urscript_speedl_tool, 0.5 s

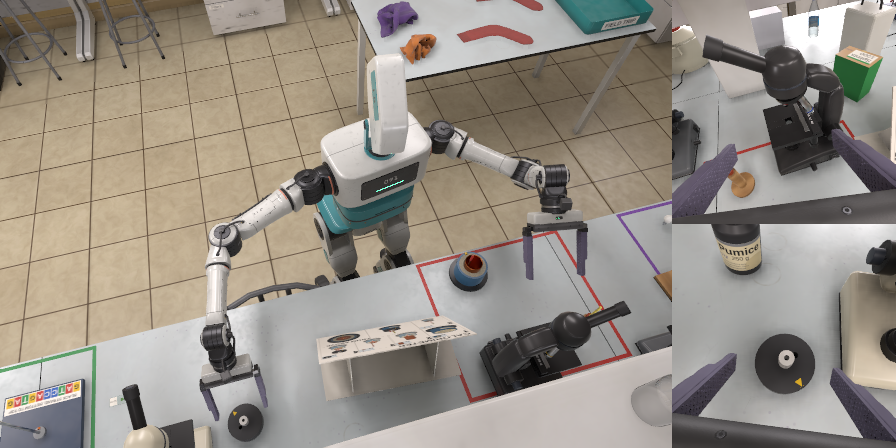R -305 1368 242, 14 84 -52, -97 1 -25, 127. L 560 1132 540, 6 63 -77, -100 0 -8, 128. Base. Camera 1449, -2 85 53, 100 3 0

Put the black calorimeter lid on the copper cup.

speedl(in_tool([0.000, 0.004, 0.007, 0.00, 0.00, 0.00]), a=5) # right
rq_move(3) # right
speedl(in_tool([0.000, 0.000, 0.000, 0.00, 0.00, 0.00]), a=5) # left
rq_move(0) # left
set_base([0.000, 0.000, 0.000])
